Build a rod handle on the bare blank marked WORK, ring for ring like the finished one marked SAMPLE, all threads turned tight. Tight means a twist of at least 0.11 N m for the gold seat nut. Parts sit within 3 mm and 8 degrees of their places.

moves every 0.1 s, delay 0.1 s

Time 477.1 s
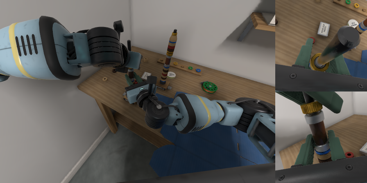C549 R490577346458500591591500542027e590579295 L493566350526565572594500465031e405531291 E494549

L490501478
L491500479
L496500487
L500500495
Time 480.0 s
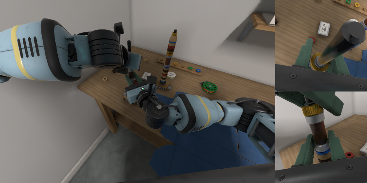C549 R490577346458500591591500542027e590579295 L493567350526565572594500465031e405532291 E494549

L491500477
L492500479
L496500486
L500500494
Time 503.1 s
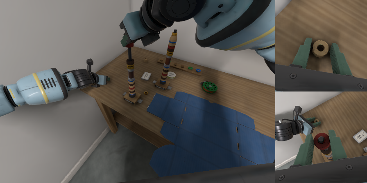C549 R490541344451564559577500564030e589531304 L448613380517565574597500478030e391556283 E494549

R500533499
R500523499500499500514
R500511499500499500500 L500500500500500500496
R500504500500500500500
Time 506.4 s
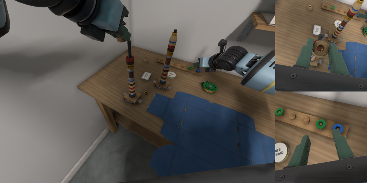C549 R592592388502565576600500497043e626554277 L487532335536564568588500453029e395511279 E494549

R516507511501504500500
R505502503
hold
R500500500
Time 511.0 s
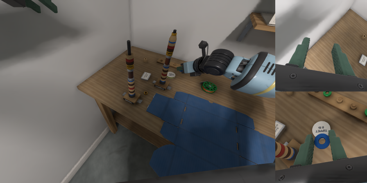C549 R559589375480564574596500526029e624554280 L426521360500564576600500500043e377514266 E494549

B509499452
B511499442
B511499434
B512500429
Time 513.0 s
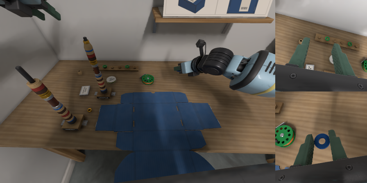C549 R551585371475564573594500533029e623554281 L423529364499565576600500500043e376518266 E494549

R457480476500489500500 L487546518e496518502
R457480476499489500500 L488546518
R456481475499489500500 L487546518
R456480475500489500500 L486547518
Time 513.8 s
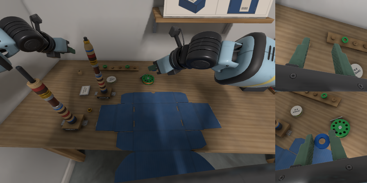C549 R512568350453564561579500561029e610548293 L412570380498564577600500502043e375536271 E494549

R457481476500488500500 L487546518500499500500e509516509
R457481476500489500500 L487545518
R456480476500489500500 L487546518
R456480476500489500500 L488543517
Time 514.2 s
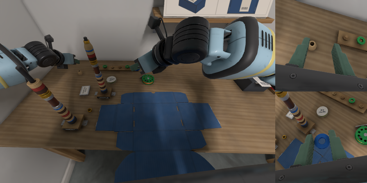C549 R493559339443564552568500574029e599543300 L406590388497564576600500503043e380544275 E494549

R457481476499489500500 L493526511
R457480475500489501500
R457480474500489501500 L499499500
R457480475500489500500
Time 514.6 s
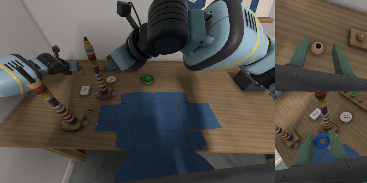C549 R474551328436564542554500584029e584538306 L403602393497564576600500503043e384550278 E494549

R457480476500489500500
R457480475500489501500
R457480475500489501500 L501499500
R457480475500489500500
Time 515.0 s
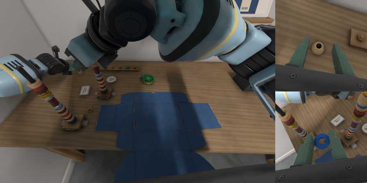C549 R455542317430564530540500592029e567532308 L403602393497564577600500503043e384551278 E494549

R457481475500489500500
R460482477500490500500e462487493
R475489486500494501500e479491495
R492496495
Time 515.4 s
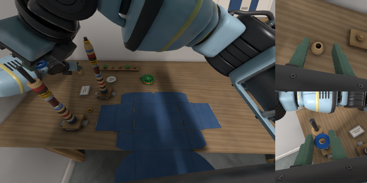C549 R436534307426565518524500597029e549526306 L403602393497564577600500503043e384550279 E494549

hold
hold
R490500503 L498512506
R481501504 L498523512
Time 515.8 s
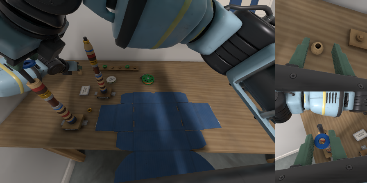C549 R434533305425564517523500597029e547525306 L403602393497564577600500503043e384550278 E494549

R477502505 L499527511
R479502505 L499522506
R487504502 L499513502
R496508500 L500504501500500500482
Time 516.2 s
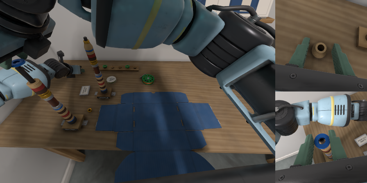C549 R426533307425564517523501597029e539525304 L402612397497564576600500503043e390556282 E494549

R501511500 L500500500
R501514500
R500520500
R500526500
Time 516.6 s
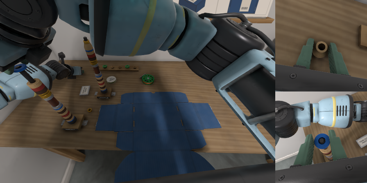C549 R425538307425564517523500597029e539528304 L402613397497564576600500503028e390557282 E494549

R500523500
R501516500500500500514
R501509500
hold
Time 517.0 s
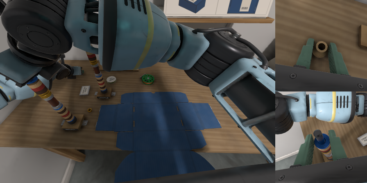C549 R425547308425564518523500597033e540533306 L402613397497564576600500503028e390557282 E494549

hold
hold
hold
R514497497 L500485500
R529496494 L500470498
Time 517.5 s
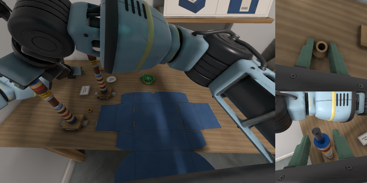C549 R425548307425564517523500597043e540534306 L402612397497565576600500503028e390557282 E494549

R537506493500502500500 L501457490
R538521493500504499496e535507506 L502453481
R532534494500506499500 L501451476e474472479
R526542496500508500494 L502452473e477473480
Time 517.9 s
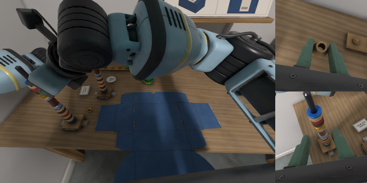C549 R441553305426564521527500596039e553535308 L402593392497564577600501503028e383548278 E494549

R523546498500509500500 L507455470500501499500e479476479
R523547498500508500500 L513458468500502499500e482480480
R523546498500508500500 L520461467499503500500
R523546498499509499496 L525466467499504500500
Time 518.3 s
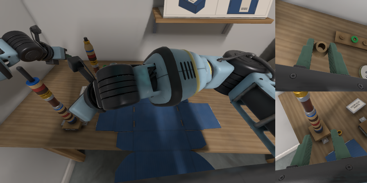C549 R451574304429564530539500592037e563546309 L406574378499564577600500501028e373538269 E494549

R521544498499508499500 L530469467500505500500
R519540498500507500500 L533472467500506500500
R512523499 L535474467499506500500
R504508500500502500500 L536475467499506500500
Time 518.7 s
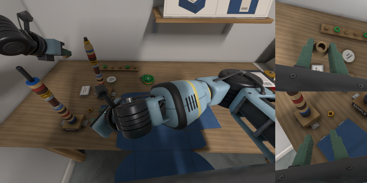C549 R460591303433564537549500587033e569559307 L420561364505564577600500494028e369533262 E494549

R500501500 L536476467499507500500
L536476467500507500500e501486497
L537476467500506499500e504482499
L537475467499506500500e506483502
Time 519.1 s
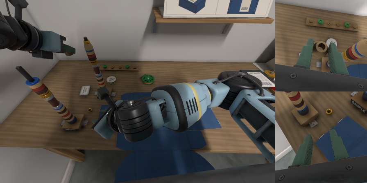C549 R460592303434564538550500587033e570561307 L435550349512564576599500484028e369527260 E494549

L536475467499506500500e506485503
L536476467500506500500e508483504
L536475468500507500500e510480504
L536475468499507500500
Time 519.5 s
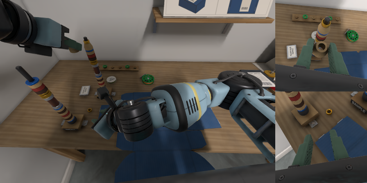C549 R460592303434564538550500587033e570561307 L451539334519564575597500476028e371520261 E494549

L538476470499506500500
L540476476500506500500
L542480493500506500500
L542485511500505499500
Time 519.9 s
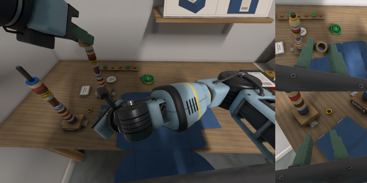C549 R460592303434564538550500587033e570561307 L467528323525564572594501466028e379511265 E494549

L533492524500503499500e528491520
L520498527
L508501518
hold
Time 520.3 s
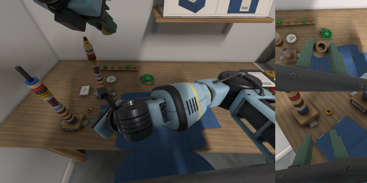C549 R460592303434564538550500587033e570560307 L480526332528565571593500463028e391506273 E494549

hold
hold
B500500501
B498501509
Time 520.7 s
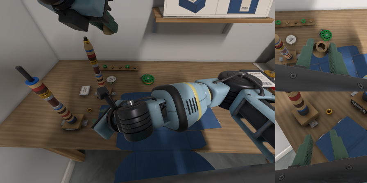C549 R460592303434564538550500587033e570560307 L480526333528564571593500463028e391507274 E494549

B495502523
B491503539
B488505553
L500499499 B487506563
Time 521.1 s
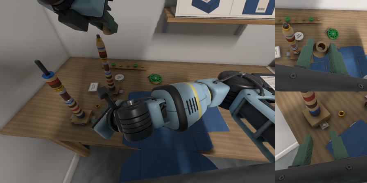C549 R460592303433564538550500587033e572560306 L479526333528564571593500463028e393507277 E494549

B486506568
B485506569
B486505565
B487505558
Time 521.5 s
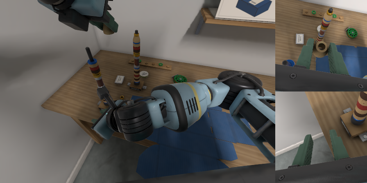C549 R460592303434564538550500587033e573560306 L480526333529564571593500463028e393507278 E494549

B490504547
B493503532
B497501516
hold
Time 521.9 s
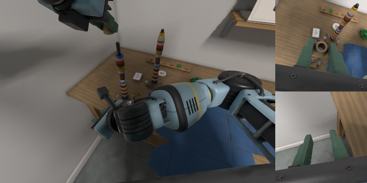C548 R460592303434564538550500587033e571560307 L480526333529564571593500463028e392507275 E494549

hold
hold
hold
R510503510500503500500 L500507499
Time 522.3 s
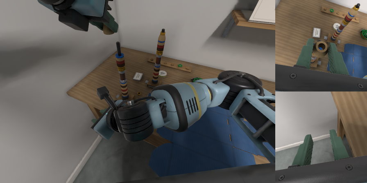C549 R460592303434564538550500587033e570560307 L480526333528564571593500463028e391507274 E494549

R522506522500507500500 L500514499
R531508530500509500500 L500517499
R535508534500510500500 L500516498
R536508537500509500500 L500510498
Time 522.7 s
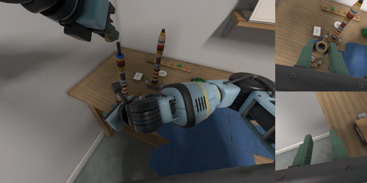C549 R470594313438564545559500581033e578561305 L479531332528564571593500463028e390509275 E494549

R536508538500508500500
R536508538500507499500
R536508538500505499500
R536507539500504500500
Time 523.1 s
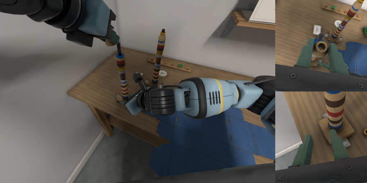C549 R484597327443564551567500574033e593561301 L480533332528564571593500463028e390510275 E494549

R535506539
R530505534500501500500
R524504527
R514502516
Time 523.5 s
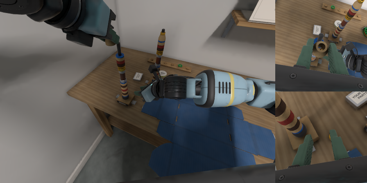C549 R500600345445564553570500572033e604558296 L480533332528564571593500463028e390510275 E494549

hold
hold
hold
hold
R496507503 L504501510
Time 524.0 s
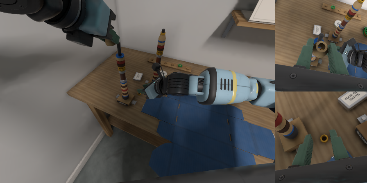C549 R503600347445564553570500572033e606557295 L480533332528564571593500463028e390510275 E494549

R493514506 L507502519
R492520508 L508504522
R493522508 L508503520
R495519505 L505506512
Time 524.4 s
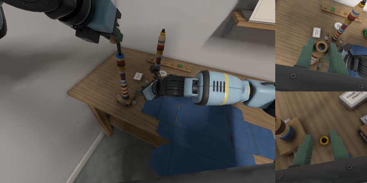C549 R501604349445564553570500572033e603560296 L482534337528564571593500463028e394511278 E494549

R498513502 L502511503
R500508500 L500519500
R500503500500500500483 L500525500e498508502
L500526500
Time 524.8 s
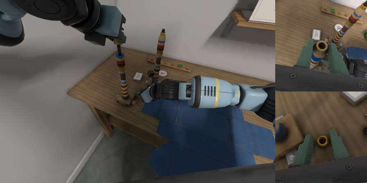C549 R499612351445564553570500572033e601564296 L483538341528564571593500463028e395514281 E494549

R500499500 L500521500500501500515
L500512500
L500505500500500500500
R500500500500500500496
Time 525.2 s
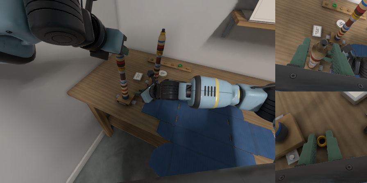C549 R499611351445564553570500572019e601563296 L483547341529564571593500462043e394517281 E494549

hold
hold
R500486500 L495497487
R501471500 L490496474
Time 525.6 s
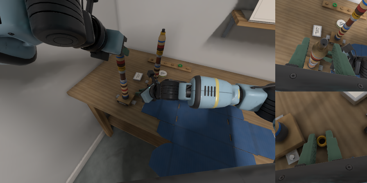C549 R499611351445564553570500572019e601563296 L483547341529564571593500463043e394517281 E494549

R504458497 L486507468500501500500
R507452494 L487522469
R509449492 L491537477500502500500
R510449491 L494545486500503500500
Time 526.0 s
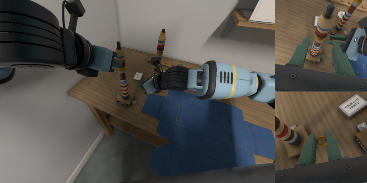C549 R501592349445564554570500572019e604554296 L478553328530564571592500461043e387519277 E494549

R507449491 L496545490499503500500e492524500
R502448490 L497539492e493519500
R497448489 L498523495500501500500
R491449488 L499508498500501500500
